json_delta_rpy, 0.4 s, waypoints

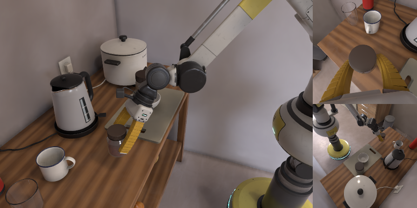R 678 374 99, 37 43 -82, 75 -66 0, 68. Camera 371 845 644, 28 -77 -57, -94 -34 1

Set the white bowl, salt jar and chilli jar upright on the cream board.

{"arm": {"position": {"x": 53.6, "y": -138.8, "z": -0.5}, "rotation": {"roll": -0.1, "pitch": 0.3, "yaw": -2.5}, "grip": 0.52}}
